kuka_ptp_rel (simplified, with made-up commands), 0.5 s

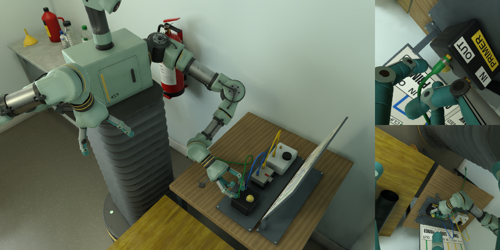R joints 124 51 -92 118 -83 113 111, 339 -186 1277, -15 22 -96, -20 95 25, 142, tips 0 -82 147, 71 41 147, -71 41 147. L joints 66 29 -115 102 24 -99 140, 591 169 893, 88 14 -45, -46 7 -88, 34, tips 0 -29 102, 20 -11 146, -20 -11 146. Torso joints 468. Base. Camera 1003 -361 1890, -58 43 -69, 63 78 -4

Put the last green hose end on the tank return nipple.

R: PTP_REL {A1 0.12, A2 -0.07, A3 0.04, A4 -0.09, A5 0.06, A6 0.13, A7 -0.03}
L: PTP_REL {A1 -0.39, A2 1.25, A3 0.87, A4 5.58, A5 3.47, A6 -5.52, A7 1.58}
L: GRIP(33.7)
SET_torso({t1 -1.0})
